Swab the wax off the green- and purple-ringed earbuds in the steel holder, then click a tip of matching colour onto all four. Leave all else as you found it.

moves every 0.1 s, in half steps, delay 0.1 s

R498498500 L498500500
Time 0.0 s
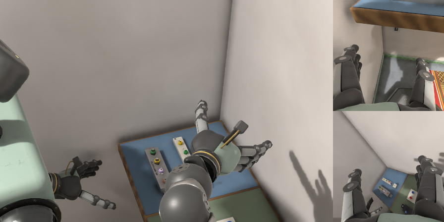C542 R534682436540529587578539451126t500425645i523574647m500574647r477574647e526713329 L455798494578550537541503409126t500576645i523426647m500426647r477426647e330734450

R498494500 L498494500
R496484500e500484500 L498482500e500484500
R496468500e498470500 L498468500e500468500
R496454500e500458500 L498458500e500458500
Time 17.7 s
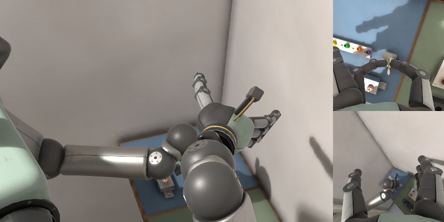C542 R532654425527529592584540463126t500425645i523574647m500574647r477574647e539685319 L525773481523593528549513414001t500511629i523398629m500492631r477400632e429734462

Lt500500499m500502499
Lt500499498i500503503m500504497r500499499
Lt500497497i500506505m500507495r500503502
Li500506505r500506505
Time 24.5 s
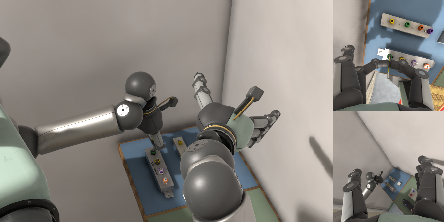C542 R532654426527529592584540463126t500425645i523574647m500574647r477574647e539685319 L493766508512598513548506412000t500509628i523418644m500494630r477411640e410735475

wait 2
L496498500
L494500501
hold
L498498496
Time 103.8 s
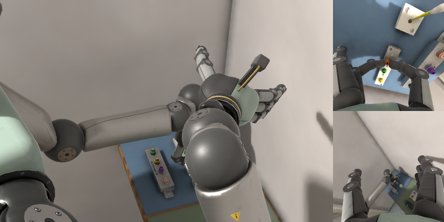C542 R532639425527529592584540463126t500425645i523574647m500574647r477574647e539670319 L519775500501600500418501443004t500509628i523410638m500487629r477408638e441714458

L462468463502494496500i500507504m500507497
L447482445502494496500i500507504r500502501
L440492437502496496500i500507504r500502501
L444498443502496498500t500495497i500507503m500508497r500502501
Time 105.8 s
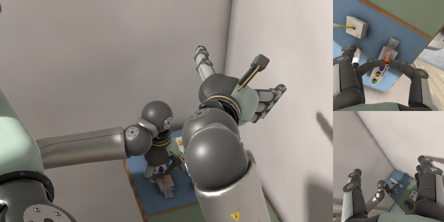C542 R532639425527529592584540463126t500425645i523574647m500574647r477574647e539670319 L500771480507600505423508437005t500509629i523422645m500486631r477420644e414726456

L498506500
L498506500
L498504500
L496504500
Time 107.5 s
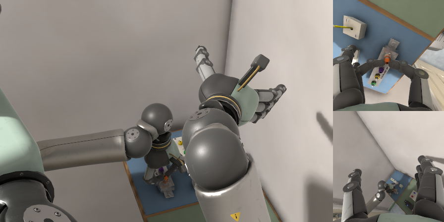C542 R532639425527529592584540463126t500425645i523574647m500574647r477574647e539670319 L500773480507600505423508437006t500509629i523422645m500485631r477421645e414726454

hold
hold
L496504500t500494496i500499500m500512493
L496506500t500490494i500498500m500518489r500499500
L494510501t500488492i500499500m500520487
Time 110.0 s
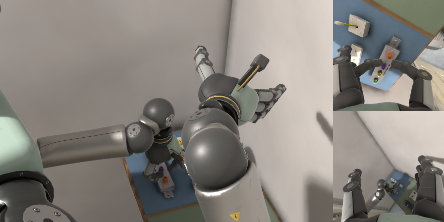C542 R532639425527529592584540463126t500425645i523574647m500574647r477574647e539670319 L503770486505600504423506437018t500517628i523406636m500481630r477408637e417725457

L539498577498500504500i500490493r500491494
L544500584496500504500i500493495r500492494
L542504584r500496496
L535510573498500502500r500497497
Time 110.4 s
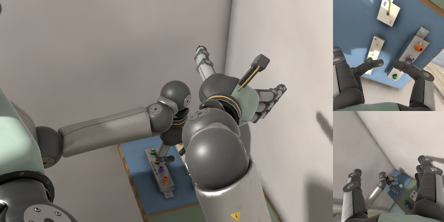C542 R533639425527529592584540463126t500425645i523574647m500574647r477574647e539670319 L513771504502600501423502437019t500519629i523398630m500482630r477400632e433718460

L525518550498500502500i500499499r500497497
L513518531500500502500r500497498
L505514516500500502500
L501508506r500497497
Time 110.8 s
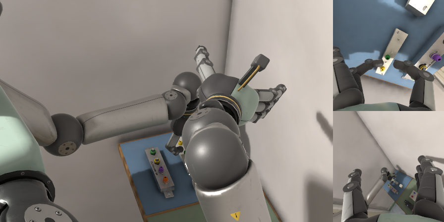C542 R532639425527529592584540463126t500425645i523574647m500574647r477574647e539670319 L516775509500600499422499437019t500519629i523398629m500482630r477399631e441713462

hold
Lr500499499
L496498500
hold
L498502498
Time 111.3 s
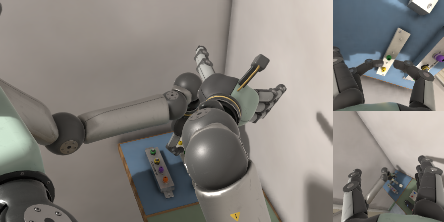C542 R532639425527529592584540463126t500425645i523574647m500574647r477574647e539670319 L516775509500600500423500437019t500519629i523398629m500482630r477397629e442712462

L498508498
L498510498
L498508498
L498506498
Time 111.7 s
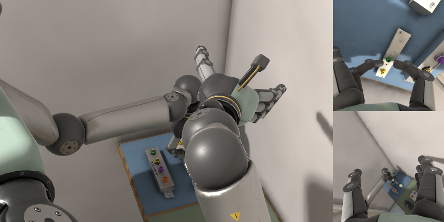C542 R532639425527529592584540463126t500425645i523574647m500574647r477574647e539670319 L516777509500600500423500437019t500519629i523398629m500482630r477397629e442712461

L498506500
L498506500
hold
L498502500
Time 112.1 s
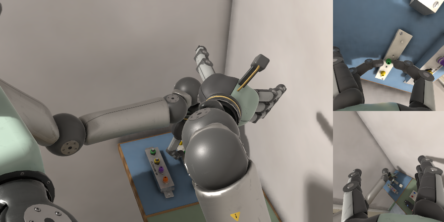C542 R532639425527529592584540463126t500425645i523574647m500574647r477574647e539670319 L516779509500600500423500437019t500519629i523398629m500482630r477397629e442712461

hold
L496500500
L496498500
hold
L498498500
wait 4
L498496500
hold
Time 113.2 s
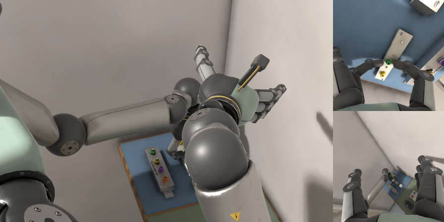C542 R532639425527529592584540463126t500425645i523574647m500574647r477574647e539670319 L516779509500600500423500437019t500519629i523398629m500482630r477397629e442712461

L498498500
hold
L498500498
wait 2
Lt500499500m500501500
Lt500495500m500505500
hold
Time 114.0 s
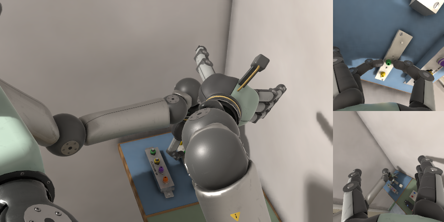C542 R532639425527529592584540463126t500425645i523574647m500574647r477574647e539670319 L516779509500600500423500437017t500518629i523398629m500483630r477397629e442712461

Lm500505500
Lt500497500m500505500
Lt500497500m500505500
Lt500499500m500502500
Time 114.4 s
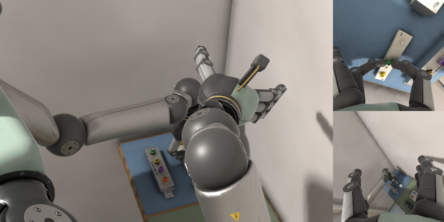C542 R532639425527529592584540463126t500425645i523574647m500574647r477574647e539670319 L516779509500600500423500437007t500514629i523398629m500489631r477397629e442712461

Lt500500499i500501501m500502498r500501501
Lt500498498i500504504m500505496r500506505
Lt500496497i500506505m500508495
Li500507506r500506505
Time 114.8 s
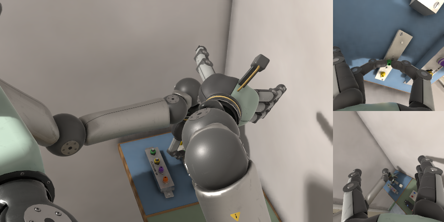C542 R532639425527529592584540463126t500425645i523574647m500574647r477574647e539670319 L516779509500600500423500437006t500514628i523401632m500490629r477401632e442712461

L496494500t500495498i500508506m500507497r500506505
L496486500500498498500i500506504m500507497r500506505
L494472501502494498500t500495498r500507505
L488462499502490498500t500495498i500505503m500508497r500507504
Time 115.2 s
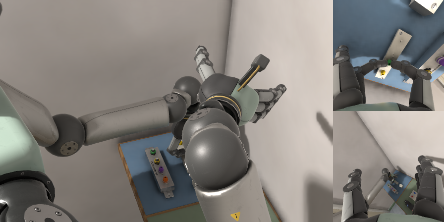C542 R532639425527529592584540463126t500425645i523574647m500574647r477574647e539670319 L516776509501600500424501435004t500513628i523410639m500491630r477408638e441713461

L466464497502486498500t500494497i500506503r500504503
L439474496504484498500i500506503m500508496r500505503
L423486495504484496500i500505503r500505503
L417494494502484496500i500506503m500509496r500502501
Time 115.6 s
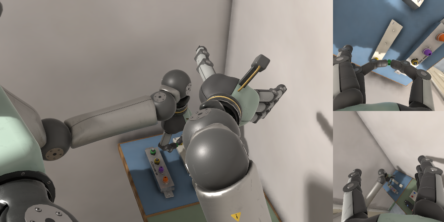C542 R532639425527529592584540463126t500425645i523574647m500574647r477574647e539670319 L503770508504600504433505426004t500513628i523417643m500491630r477415642e428720462

L427498495502484498500r500502501
L443500495502486498500
L462500498502488498500
L476500498502492500500
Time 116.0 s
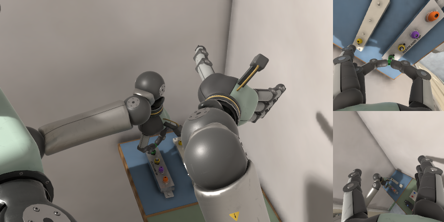C542 R532639425527529592584540463126t500425645i523574647m500574647r477574647e539670319 L492770507505600506440508420004t500513629i523421645m500491631r477416643e415724462

L488500501500496500500i500502500m500509495r500502501
L494500501
hold
hold
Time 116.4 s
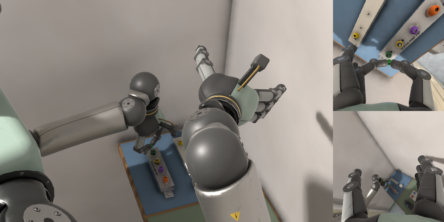C542 R532639425527529592584540463126t500425645i523574647m500574647r477574647e539670319 L491770508505600506442508419004t500513629i523423645m500491631r477418643e414725462

hold
L502498500
L506500499t500496499m500505497r500501500
L506502499t500496499
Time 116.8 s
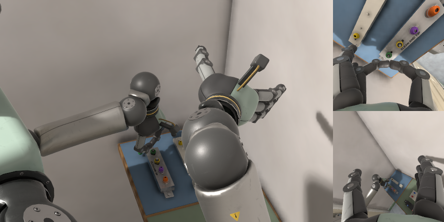C542 R532639425527529592584540463126t500425645i523574647m500574647r477574647e539670319 L492770508505600506442508419000t500510627i523423645m500496628r477418644e415724462

Lt500496499r500502501
Lm500506497r500503501
Lt500496498
hold
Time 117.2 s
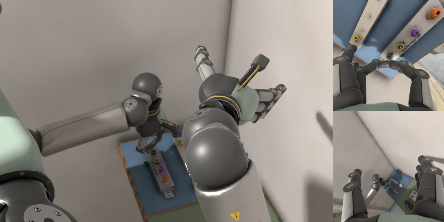C542 R532639425527529592584540463126t500425645i523574647m500574647r477574647e539670319 L492770508505600506442508419000t500509627i523423645m500496629r477422645e415724461

Lt500497498i500498500m500505497r500499500
L498496500t500502500i500492496m500498500r500491495
L498494498500498500500t500509501i500482490m500489501r500481488
L496490496500494498500t500511502i500481488m500485502r500481488
L493490495498488496500t500509501i500483488r500484489
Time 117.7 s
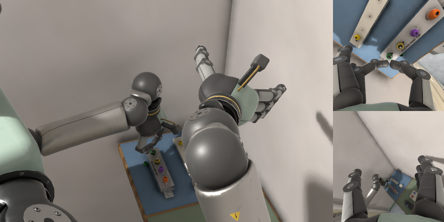C542 R532639425527529592584540463126t500425645i523574647m500574647r477574647e539670319 L492769507506600506444508417013t500517628i523405635m500485630r477403634e415724462

L489494489497480494500i500489492m500493501r500491493
L487496485497472494500i500494496
L485498485497470494500
L485498485497468492500t500500501m500501500
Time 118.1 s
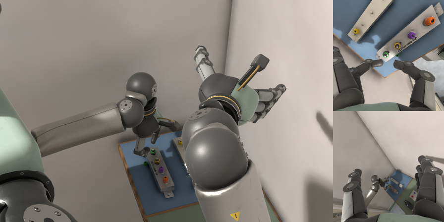C542 R532639425527529592584540463126t500425645i523574647m500574647r477574647e539670319 L490768504509599506463509408021t500520628i523398630m500481631r477398630e412725461

L485504485497466492500
L487508487497466492500i500498498
L489510489497464492500i500498498
L491514491497464492500
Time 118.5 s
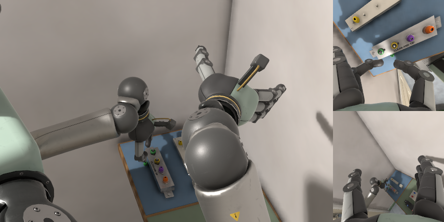C542 R532639425527529592584540463126t500425645i523574647m500574647r477574647e539670319 L487771502514599507490508401020t500520629i523399631m500482631r477398630e408727458

L493516495497466492500
L496518496499466492500
L496518496499466492500
L496514498497468492500
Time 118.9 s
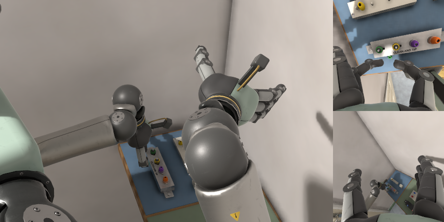C542 R532639425527529592584540463126t500425645i523574647m500574647r477574647e539670319 L487775501517598509516507401019t500520629i523399631m500482631r477398630e409728451

L498512498497470492500
L498510498499474494500
L496506498500482496500
L498502500500488498500
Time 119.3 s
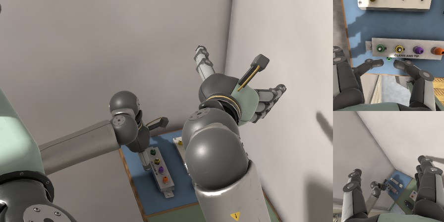C542 R532639425527529592584540463126t500425645i523574647m500574647r477574647e539670319 L486777501520597511532505406019t500520629i523399631m500482631r477398630e411728445

hold
hold
hold
hold
hold
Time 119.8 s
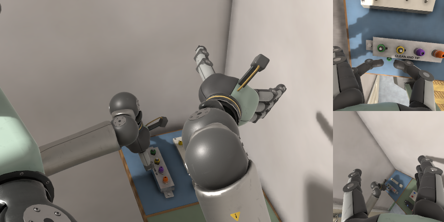C542 R532639425527529592584540463126t500425645i523574647m500574647r477574647e539670319 L487777501519597512534505406019t500520629i523399631m500482631r477398630e412728445

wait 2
L500498500498500500500
L502504498496502504500
L500508498495502509500
L498510500493500511500
L498510502493500511500
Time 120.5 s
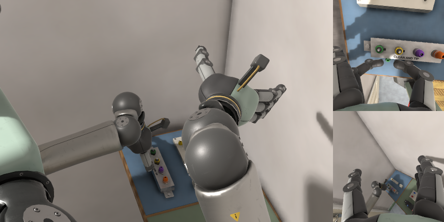C542 R532639425527529592584540463126t500425645i523574647m500574647r477574647e539670319 L487778500515598509533503406019t500520629i523399631m500482631r477398630e413728450

L498510502495500509500
L498508500496500504500
L498498500500500500500
L500494498500500500500
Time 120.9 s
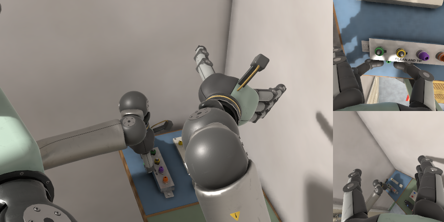C542 R532639425527529592584540463126t500425645i523574647m500574647r477574647e539670319 L487780501510599505533502406019t500520629i523399631m500482631r477398630e414727453

hold
Lt500500499
hold
L498498500
hold
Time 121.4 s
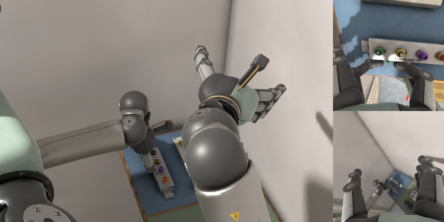C542 R532639425527529592584540463126t500425645i523574647m500574647r477574647e539670319 L487780500510599505533502406019t500520628i523399631m500482631r477398630e414727454

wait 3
L498500500t500500501
L496502502500502500500
L496502502500504500500
L498504500
L498506500
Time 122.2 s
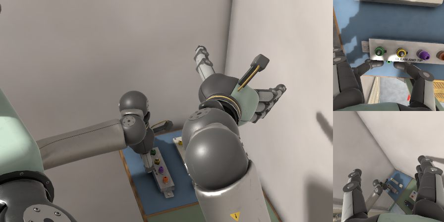C542 R532639425527529592584540463126t500425645i523574647m500574647r477574647e539670319 L487780501510599505531502405019t500520629i523399631m500482631r477398630e414727452

L498506500
L498504500
L498502500
L498498500
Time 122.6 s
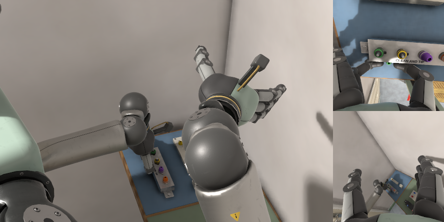C542 R532639425527529592584540463126t500425645i523574647m500574647r477574647e539670319 L487781501510599505531502405019t500520629i523399631m500482631r477398630e415727451

hold
hold
hold
hold
Lt500500499
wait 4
Lt500497500i500498498m500503500
L496500500t500495501m500505500
Lm500505500
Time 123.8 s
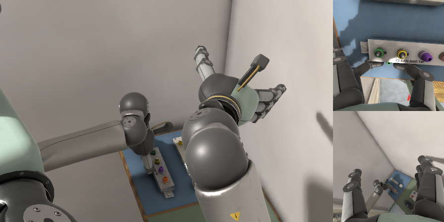C542 R532639425527529592584540463126t500425645i523574647m500574647r477574647e539670319 L487781501510599505531502405017t500519628i523400631m500483631r477398630e415727451

Lt500496500m500505500
Lt500497500m500505500
L498498500t500497500m500505500
Lt500501500m500501500
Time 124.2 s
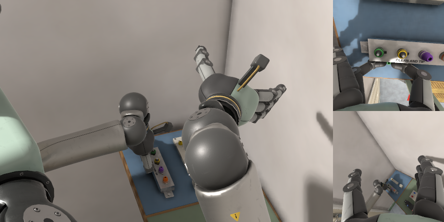C542 R532639425527529592584540463126t500425645i523574647m500574647r477574647e539670319 L487781501510599505531502405007t500514629i523400632m500489631r477398630e415727451

Lt500499499i500498498m500503498r500500499
Lt500497497i500501501m500506495r500503502
Lt500495497i500505504m500508495r500506505
L498496498i500507505r500507506
